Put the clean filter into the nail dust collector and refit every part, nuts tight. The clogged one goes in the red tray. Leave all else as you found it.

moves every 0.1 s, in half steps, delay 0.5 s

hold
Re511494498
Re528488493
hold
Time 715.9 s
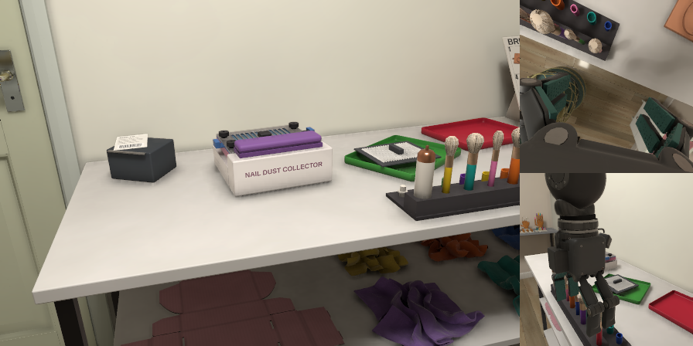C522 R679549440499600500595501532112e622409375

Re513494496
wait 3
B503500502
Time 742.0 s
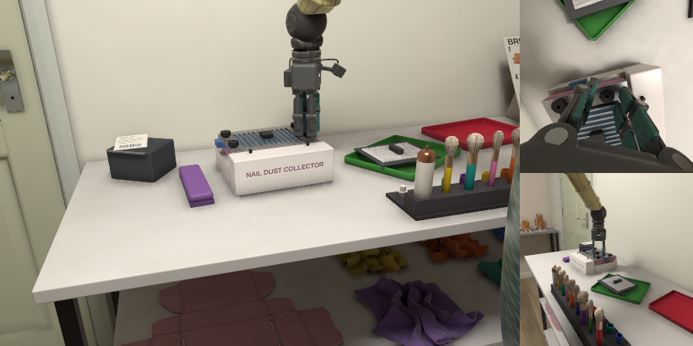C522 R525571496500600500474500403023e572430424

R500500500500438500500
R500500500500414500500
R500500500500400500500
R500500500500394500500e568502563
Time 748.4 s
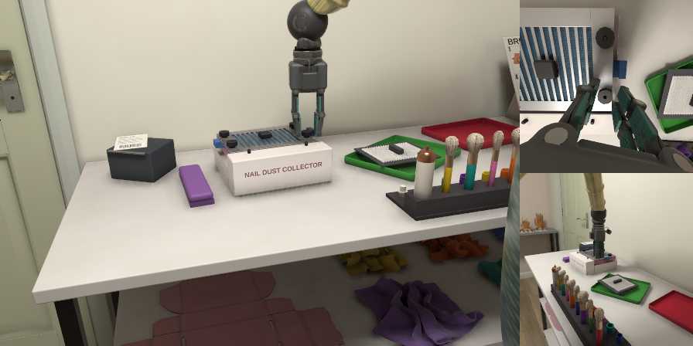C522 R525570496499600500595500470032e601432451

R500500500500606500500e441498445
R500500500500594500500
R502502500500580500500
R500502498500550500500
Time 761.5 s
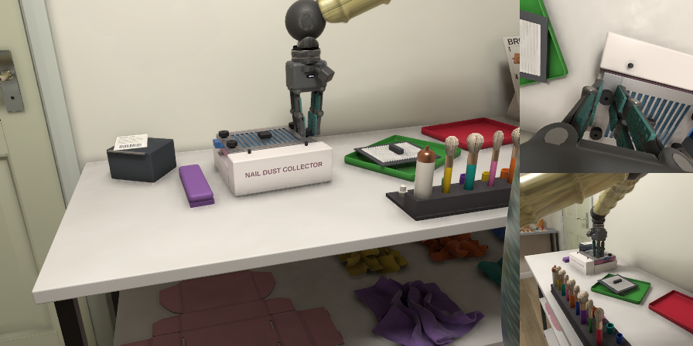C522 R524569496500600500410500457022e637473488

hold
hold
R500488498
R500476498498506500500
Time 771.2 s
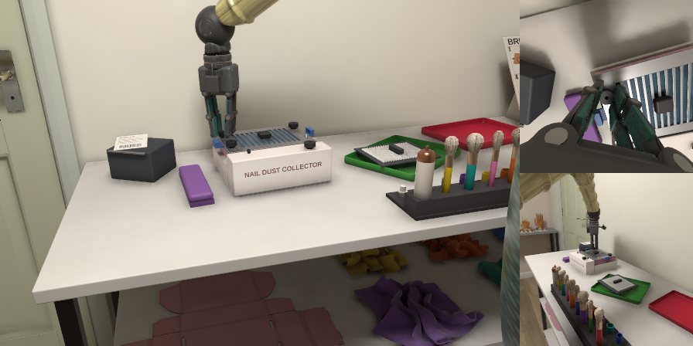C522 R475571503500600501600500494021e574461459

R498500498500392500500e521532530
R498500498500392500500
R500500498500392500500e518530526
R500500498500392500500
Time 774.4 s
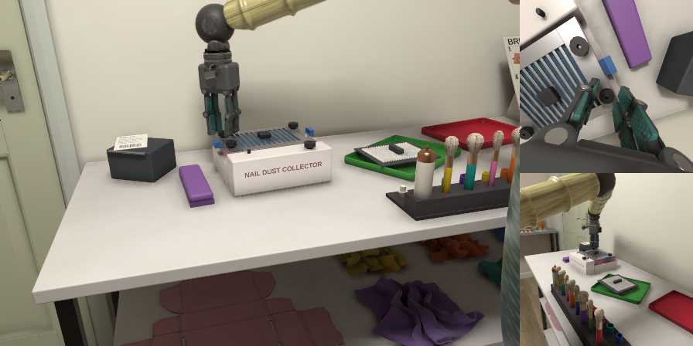C522 R475570504500600500421500562034e587479477

R500498500500608498500
R500498500500606500500e480472474
R500498498500606500500
R500498498500606500500e477472469
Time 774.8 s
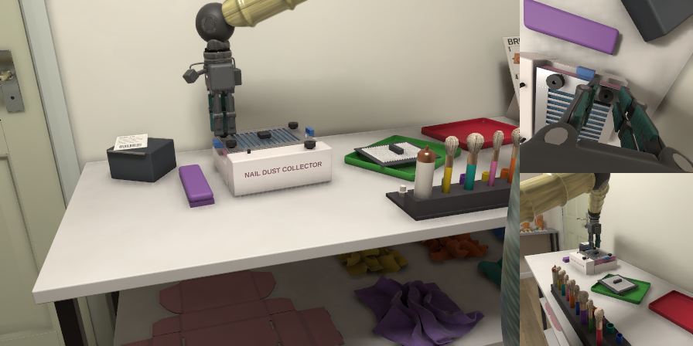C522 R475569504500600500502500600034e583472472

R500498500500608500500
R500498500500608500500e474474465
R500498500500606500500
R498498500500606500500e470478462
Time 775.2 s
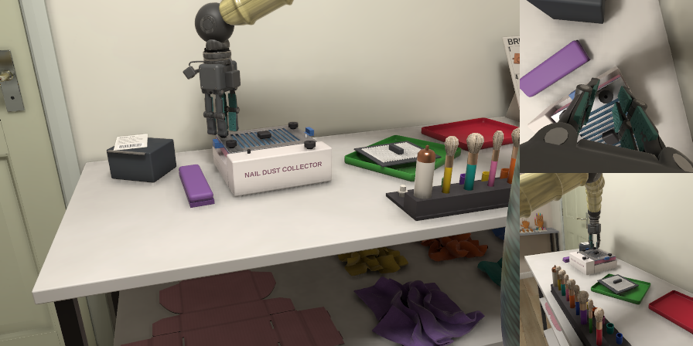C522 R475569504500600500567500574034e579466466

R500498500500608498500
R500498500500608500500e469482460
R500498498500606500500
R500500498500606500500e467488458
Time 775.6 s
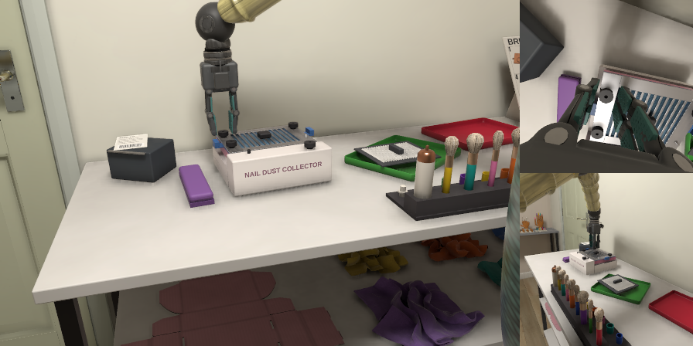C522 R475569503500600500600500501034e573460458

R498500500502606500500
R500502500500606500500e465492457
R500502500500602500500
R500502500500590500500
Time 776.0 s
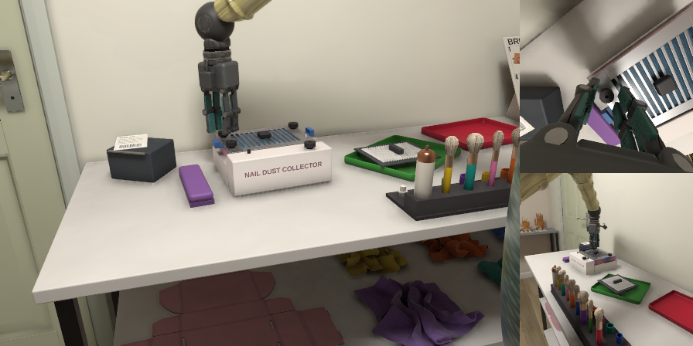C522 R475569503500600499561500421034e566456449

R500500498500566500500e478500474
R500500498500534500500
hold
hold
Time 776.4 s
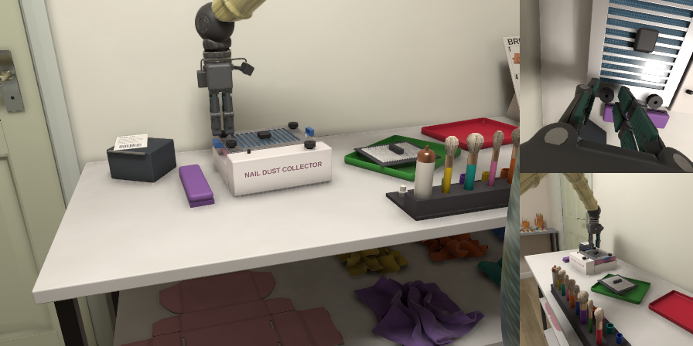C522 R475570503500600500495500400034e558454440

hold
R498502500500498498496
R496504501500500498484
R496504499500500500500
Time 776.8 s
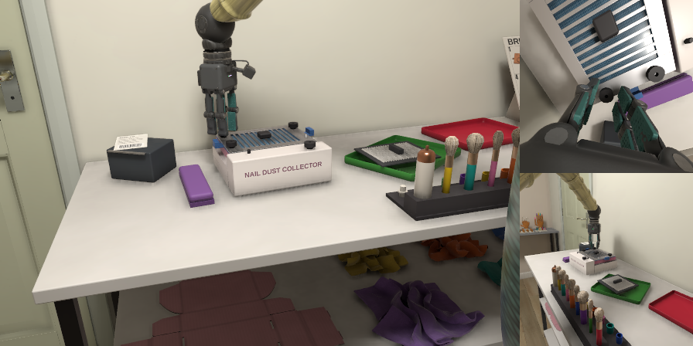C522 R475570503500600500455500411034e556454436

hold
hold
R498502500500494500500
R498502500500468500500
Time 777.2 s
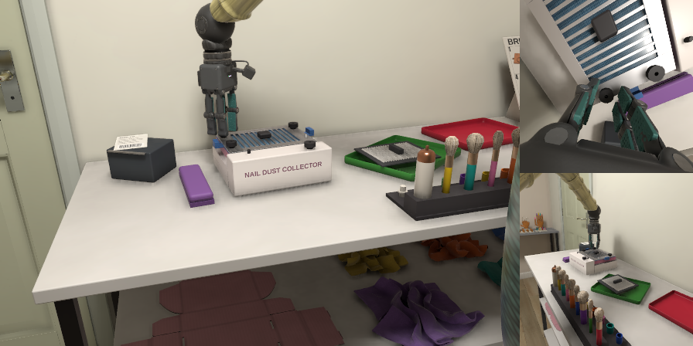C522 R474570503500600500456500410025e555455436

R500502500500438500500
R500502500500414502500e533500540
R500502500500398500500
R500502500500392500500e540508550
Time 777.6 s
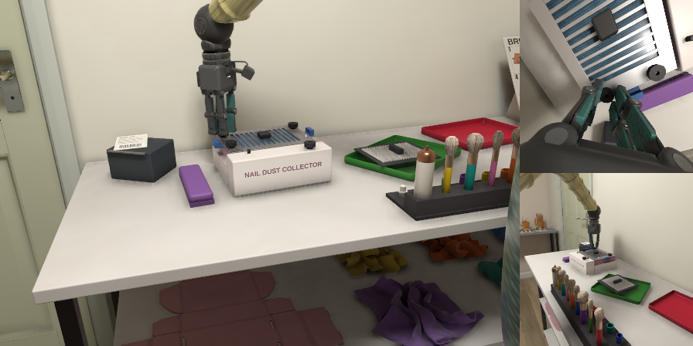C522 R474570503500600500456500410022e555455436

R500502502500390500500
R500502502498390502500
R500502502498392502500e538518549
R500502502500392500500
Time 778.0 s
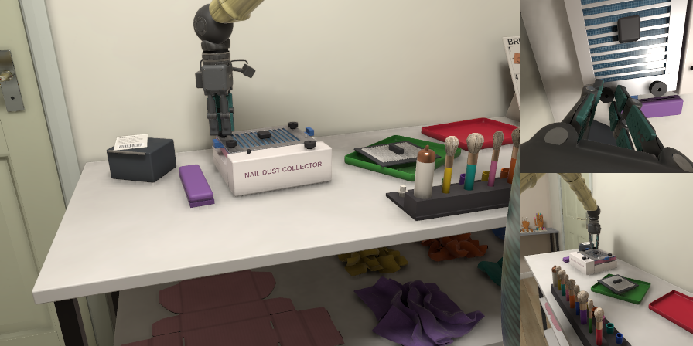C522 R474570503501600500516500401022e560455443

R500502502500390500500e533524544
R498502502500390500500
R498502502498392502500
R498502502498392502500e531530542
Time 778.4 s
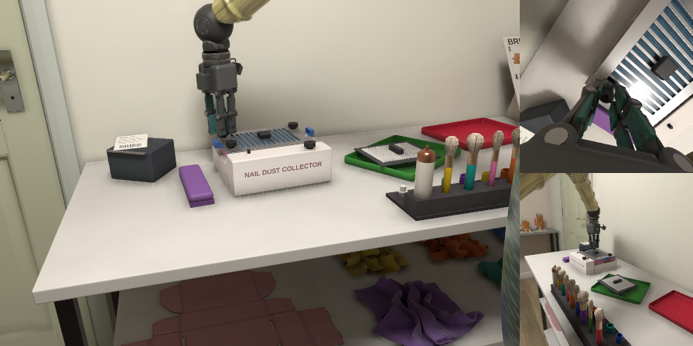C522 R474570503500600500577500436022e569458453

R498502502500390502500
R498502502500390502500e528530535
R498502502500392500500
R498502500500392500500e523532531
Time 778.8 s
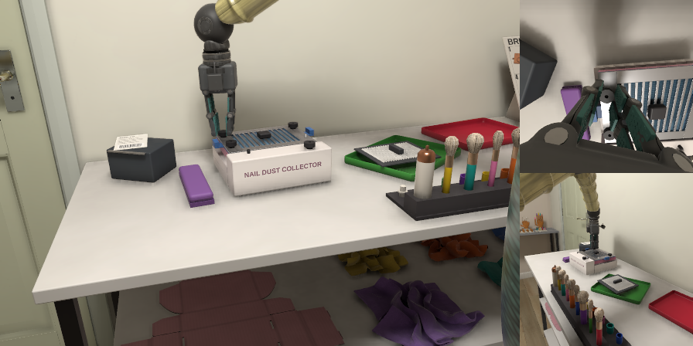C522 R474570503501600500597499523022e575463461

R498502500500390502500
R498502500498390502500
R498502500498390500500e518534526
R498502500500392500500
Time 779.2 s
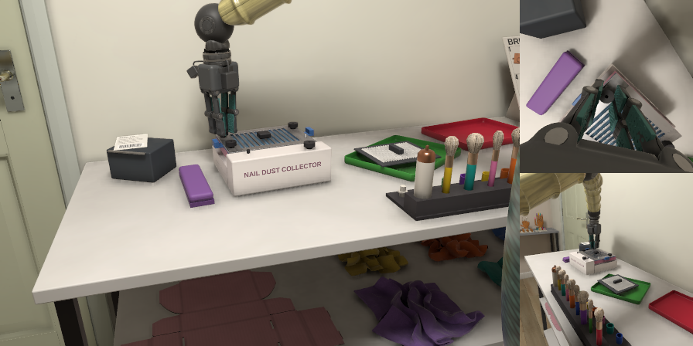C522 R475570504501600500558500581022e580469469

R500502498498392502500e518532524
R500502498498390502500
R500502498498390500500e513532519
R500502498500394500500
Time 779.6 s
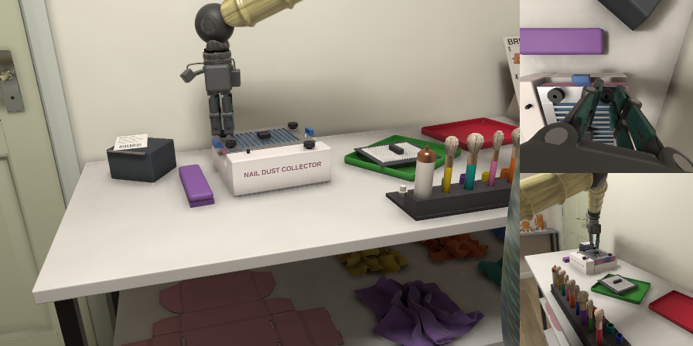C522 R474570504501600500480500598022e584475474

R500502498500396500500e509528516
R500502498498406500500
R500502498498422500500
R500502498500452500500
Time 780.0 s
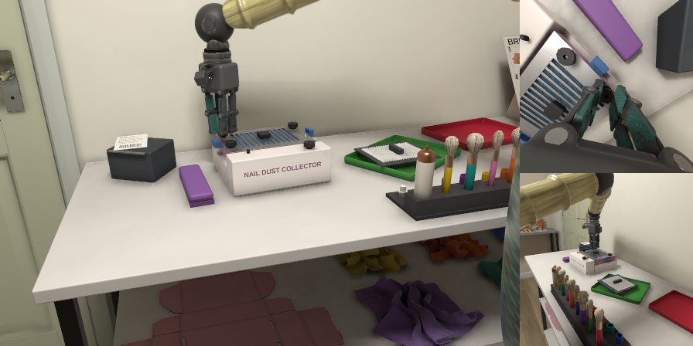C522 R474569504500600500415500552022e588481478

R502502498500480500500
Re506506503
hold
hold
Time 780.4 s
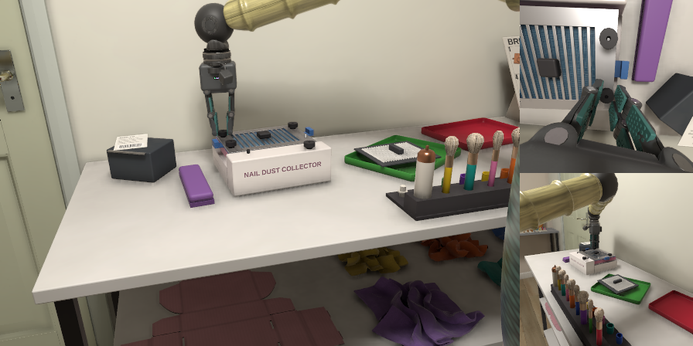C522 R474569504500600500402500482022e589486481

R500500500
hold
hold
hold
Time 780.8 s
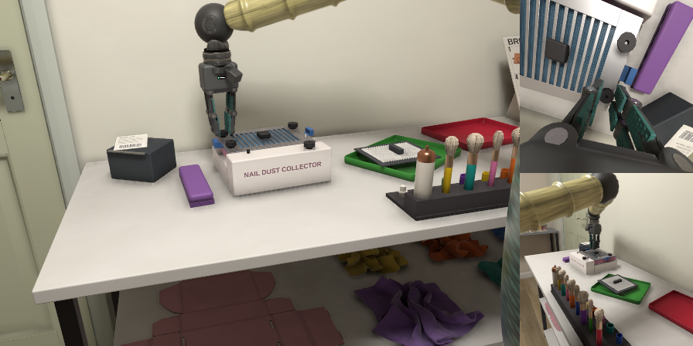C522 R474569504500600500405500467022e590487481

R500500500500500500510
hold
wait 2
R500498498
R500498498500524500500
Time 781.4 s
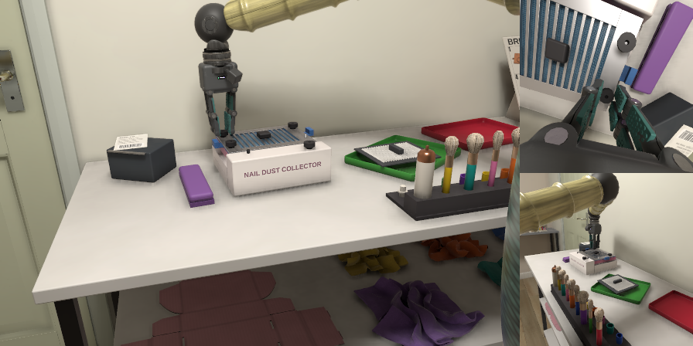C522 R474569504500600500405500467022e589487481

R500498498500554500500
R500498498500578500500e494482491
R500496500500594500500
R500498500500602500500e490474486
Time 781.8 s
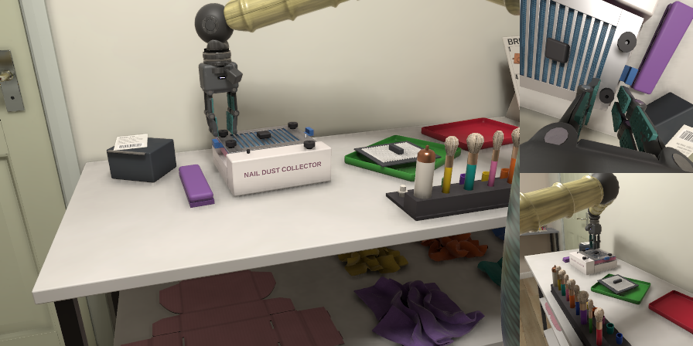C522 R474569504500600500405500467032e590487481

R500498500500606498500
R500498500500606500500e489474484
R500500498500606500500
R500500500500608500500e487474481
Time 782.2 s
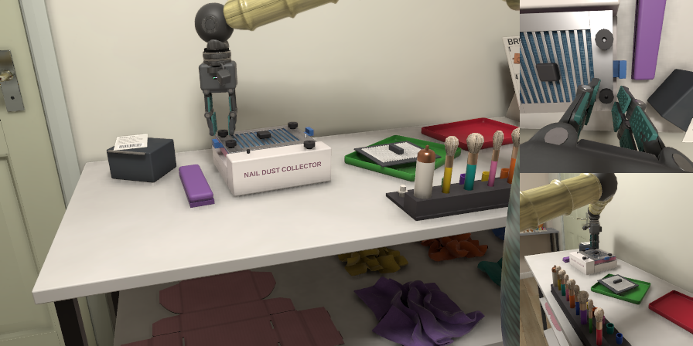C522 R474569504500600500402500522032e588483479

R498498500502608500500
R500500498500608498500e483474479
R500498498500608500500
R500500502500606500500
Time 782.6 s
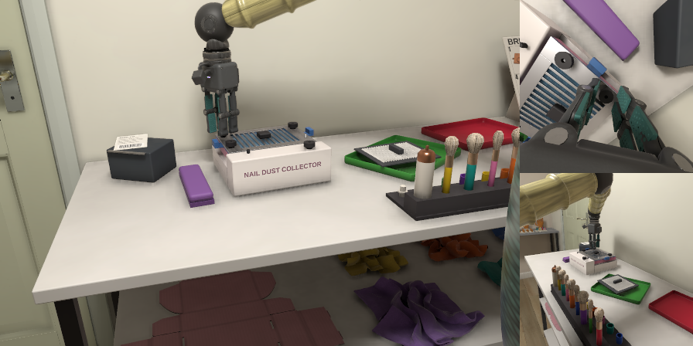C522 R474569504500600500458500591032e586476475

R500498500500606500500e478474474
R500498498500608500500
R500498500500608500500e477474469
R500500500500606500500
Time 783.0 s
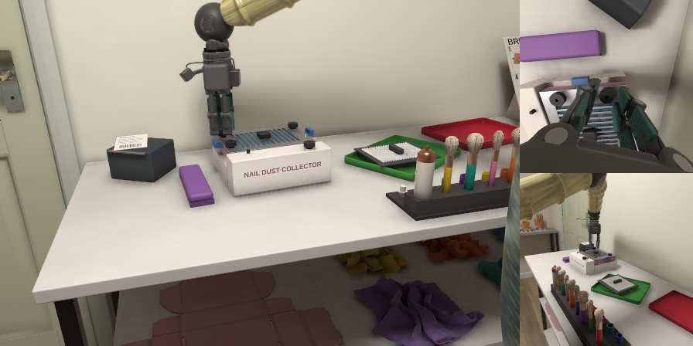C522 R474569504500600500538500592032e582470470

R498500500500606500500
R500500498500608500500e472478465
R500498500500608500500
R500500500500606500500
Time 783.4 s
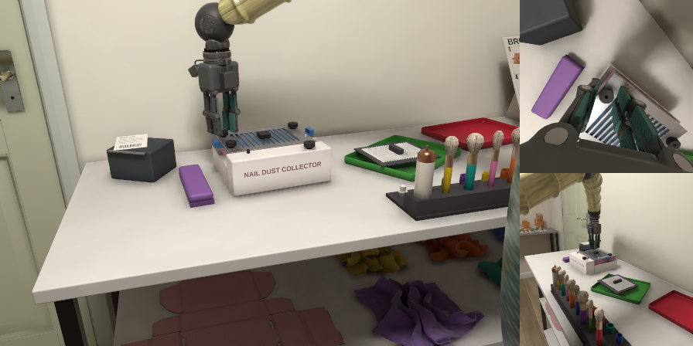C522 R474569504500600500590500544032e577464464

R498498500500606498500e467484460
R498498498500606498500
R500500498502606500500
R500500500502606500500e467488458
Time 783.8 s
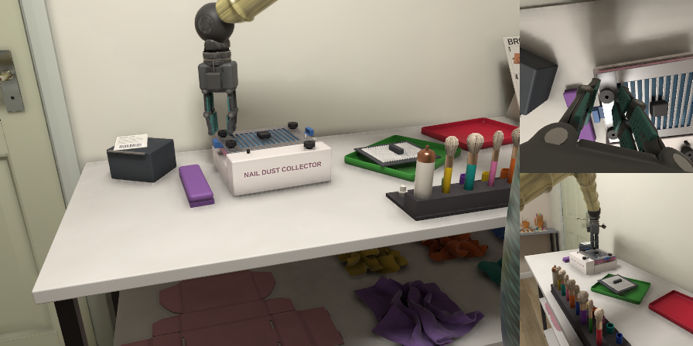C522 R474570503500600500594500465032e571459456

R498500500500608500500
R500504500500598500500
R500504498500584500500
R500500498500558500500
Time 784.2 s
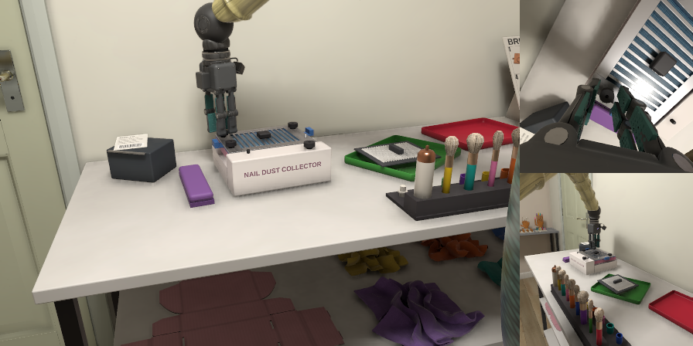C522 R474570503500600500529500404032e563456446

hold
R500500500500504500500
R500500500500500500487
hold
